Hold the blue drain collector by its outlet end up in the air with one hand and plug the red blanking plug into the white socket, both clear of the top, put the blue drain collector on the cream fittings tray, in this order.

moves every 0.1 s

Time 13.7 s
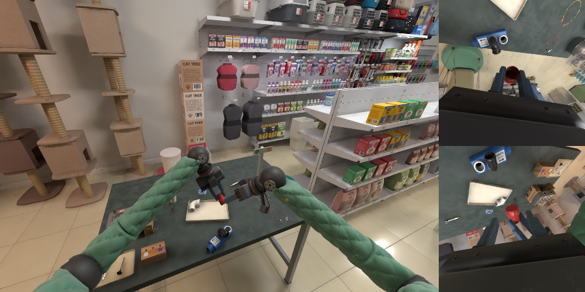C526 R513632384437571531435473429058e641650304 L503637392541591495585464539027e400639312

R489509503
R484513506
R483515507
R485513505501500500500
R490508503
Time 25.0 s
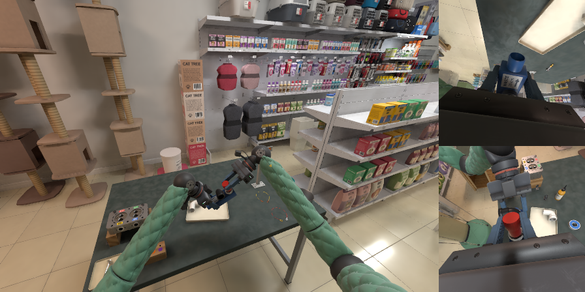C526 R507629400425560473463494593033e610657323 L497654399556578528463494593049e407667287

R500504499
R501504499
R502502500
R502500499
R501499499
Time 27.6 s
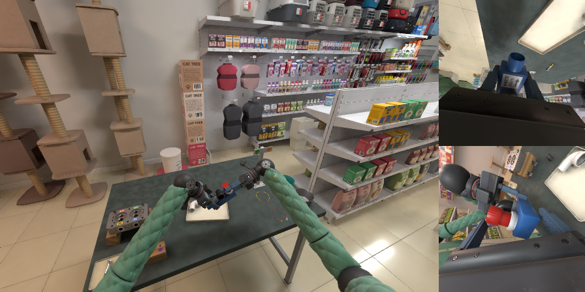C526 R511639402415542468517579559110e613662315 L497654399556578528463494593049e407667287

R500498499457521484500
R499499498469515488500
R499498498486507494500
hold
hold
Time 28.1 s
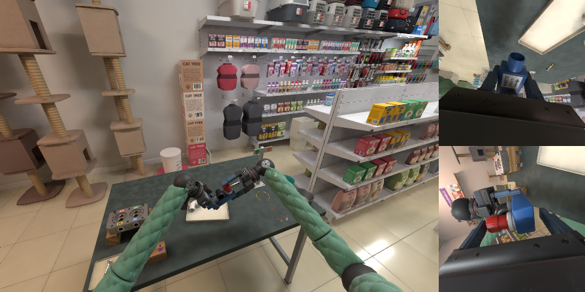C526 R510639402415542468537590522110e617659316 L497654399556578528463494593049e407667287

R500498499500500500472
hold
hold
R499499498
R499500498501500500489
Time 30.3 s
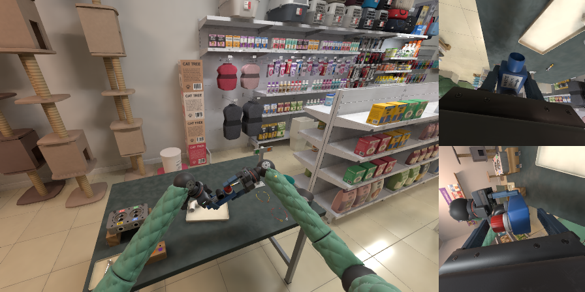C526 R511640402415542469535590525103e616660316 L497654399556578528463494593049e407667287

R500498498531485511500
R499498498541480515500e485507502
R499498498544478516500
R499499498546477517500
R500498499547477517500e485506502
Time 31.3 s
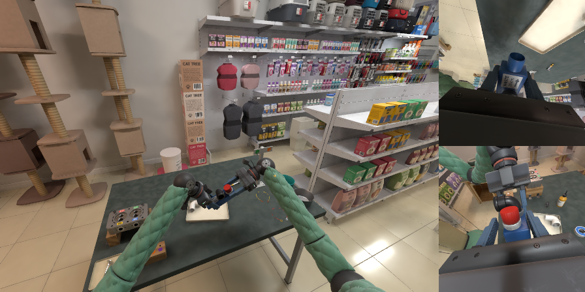C526 R510637401415542469463493592060e608665314 L497654399556578528463494593049e407667287

R495488495 L499499499500500500500
R497493497
hold
L499498498
R499498499500500500460
R499498498500500500460
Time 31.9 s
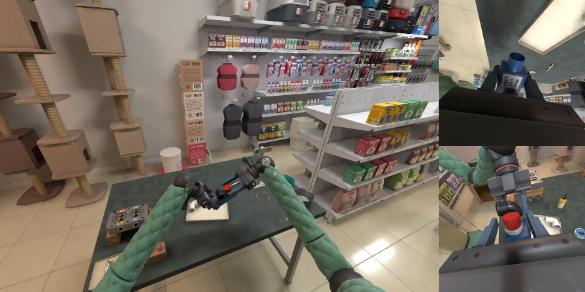C526 R509635401415542469463493593054e607665315 L497654399556578528463494593049e407667287

R499498498500500500460
R499498499500500500460
R500498499500500500490
R500498499500500500490
R499498498500500500490
R499496498
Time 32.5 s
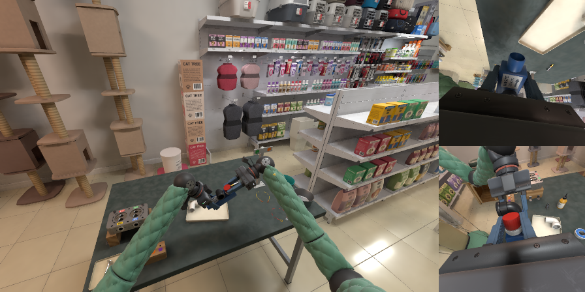C526 R509635401415542469463493593033e607665315 L497654399556578528463494593049e407667287

R498496498
R498496498
R499497498
hold
hold
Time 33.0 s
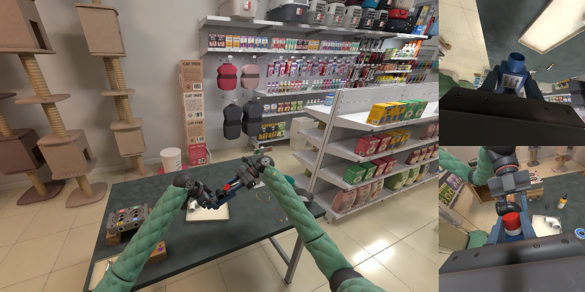C526 R509634401415542469463493593033e608665316 L497654399557578528463494593049e407667287

R499497498500500500528
hold
hold
hold
hold
hold
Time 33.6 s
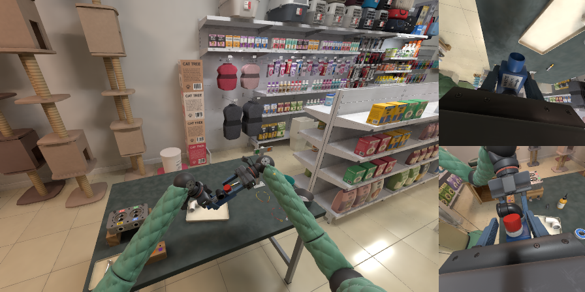C526 R509634401415542469463493593061e607665316 L497654399556578528463494593049e407667287

R502497500
R508492502500500501500
R515484504 L499500501500501500500
R522477506 L497505505499502502500
R525472508e505487513 L493512510498503505500
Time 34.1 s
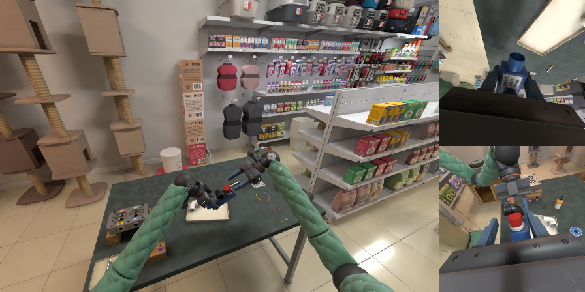C526 R517627403415541469463493593061e611662318 L497656401555580525465494594049e407666288

R525470509 L490519517497506508500
R519472507 L487524522496507511500
R513478505 L486527525495508512500
R507485503 L485529526495508512500
L485528526496508512500
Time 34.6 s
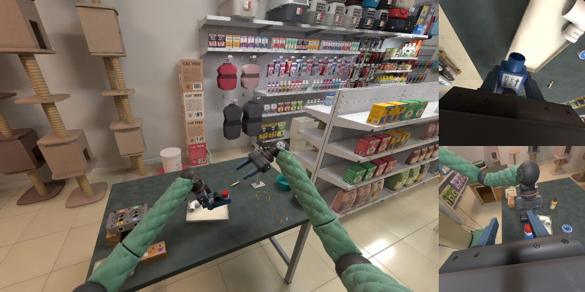C526 R525616407415541469463493593061e614655322 L490672414539591511480497598049e407655300

R500497498 L485527525496508512500
L487523522496507511500
L489518518497506509500
L491513513498504507500
L494508508499503504500
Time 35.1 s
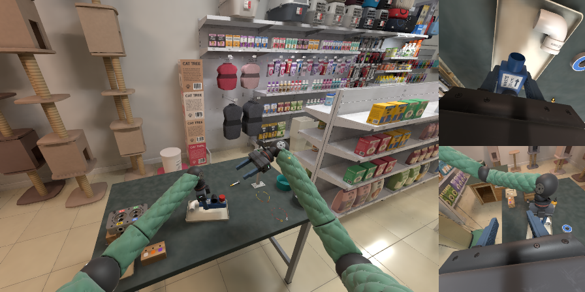C526 R525616407415541469463493593061e614655322 L484684425524597500492502600049e412644311

hold
hold
hold
hold
L500506499
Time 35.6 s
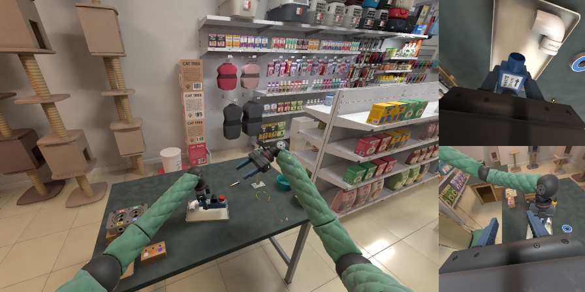C526 R525616407415541469463493593061e614655322 L484685425523597500493501600049e413643312

L500515498
L500522497501499500500
L500523497
L500520497
L500515497
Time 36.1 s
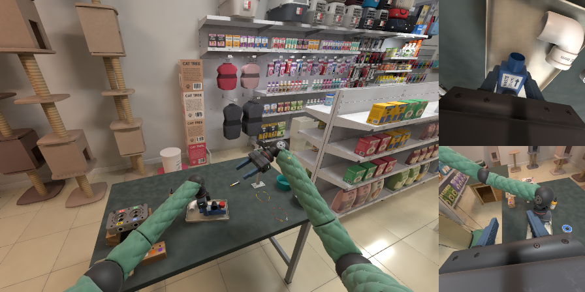C526 R525616407415541469463493593061e614655322 L484697425523597501492501600049e414647310

L500508498
L500504499
hold
hold
L499500498500500500515
hold
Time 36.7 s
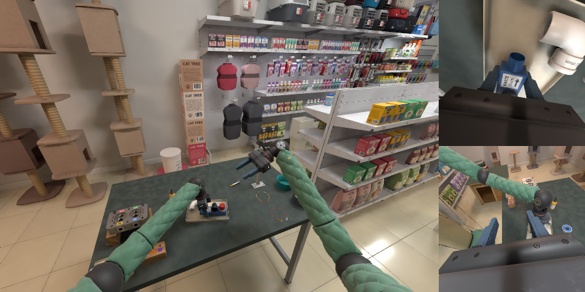C526 R525616407415541469463493593061e614655322 L484699425522597502492500600049e415648310

hold
hold
L500496499
L499490499
L497482498
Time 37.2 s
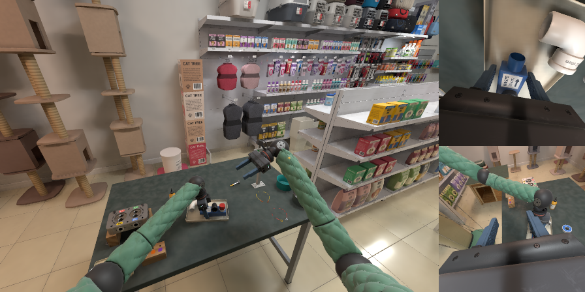C526 R525616407415541469463493593061e614655322 L484698425523597501492500600064e415647310

L495473498
R499498498 L494465499
L493459499
L493456498
L494459498
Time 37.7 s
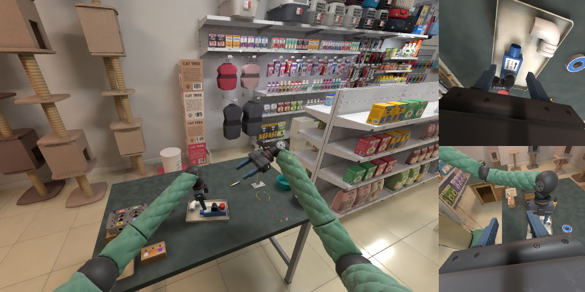C526 R525616407415541469463493593061e614655322 L481680424523597502492500600064e410643312

L494464498
L495474498
L497481499
L498491499
hold
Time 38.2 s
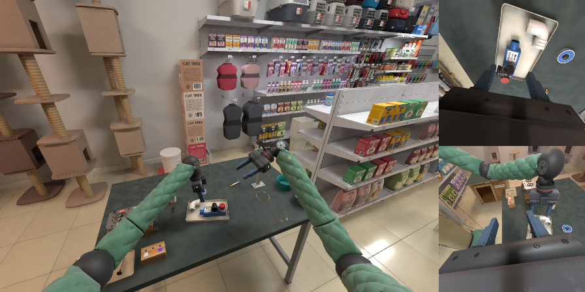C526 R525616407415541469463493593061e614655322 L479667424523597502492500600064e407639314

hold
hold
L500498498
hold
hold
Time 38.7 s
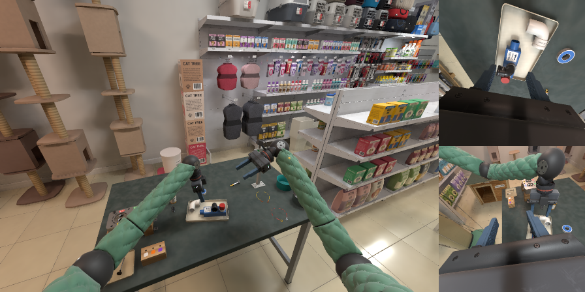C526 R525616407415541469463493593061e614655322 L479667424523597501492500600064e407639314

hold
hold
hold
hold
hold
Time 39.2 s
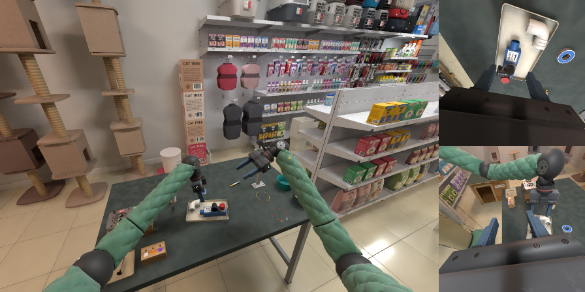C526 R525616407415541469463493593061e614655322 L479667424523597501492500600064e407639314

done
